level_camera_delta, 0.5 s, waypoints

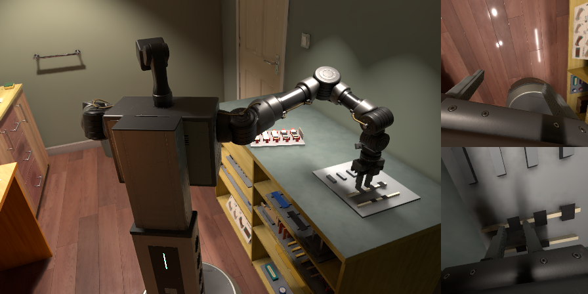R 530 751 945, 0 100 0, 94 0 33, 32. L -461 915 1472, 0 100 0, 99 0 -11, 110. Camera 1650, -2 51 86, 100 4 0

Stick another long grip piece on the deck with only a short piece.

R500516501500499500500 L500500500
